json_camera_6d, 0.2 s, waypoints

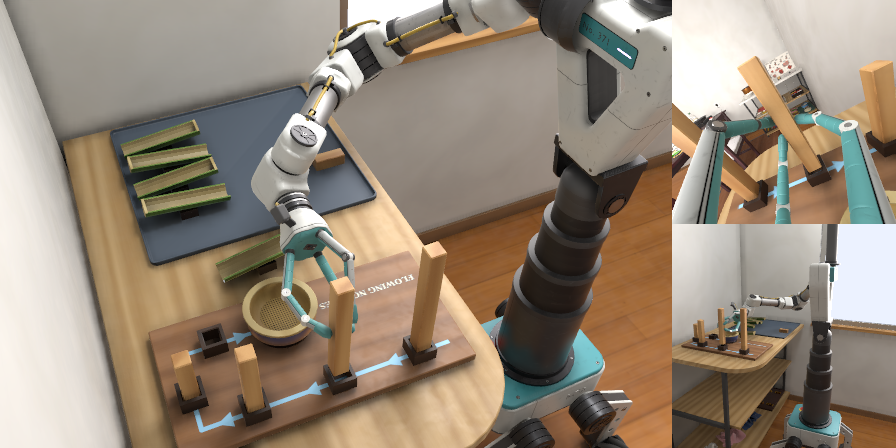R 11 146 965, 37 77 -52, -54 63 56, 28, tips 0 -19 198, 22 12 199, -15 7 197. Base. Camera 1726, 0 -70 -71
{"arm": {"position": [0.011, 0.146, 0.965], "rotation": [-0.759, -0.078, -0.647, -0.538, 0.634, 0.555], "gripper": 0.028, "thumb": [0.000, -0.019, 0.198], "index": [0.022, 0.012, 0.199], "middle": [-0.015, 0.007, 0.197]}, "base": [0.000, 0.000, 0.000]}

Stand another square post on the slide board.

{"arm": {"position": [0.009, 0.152, 0.971], "rotation": [-0.754, -0.074, -0.652, -0.541, 0.633, 0.554], "gripper": 0.013, "thumb": [0.000, -0.017, 0.197], "index": [0.011, 0.004, 0.196], "middle": [-0.010, 0.008, 0.196]}, "base": [0.000, 0.000, 0.000]}
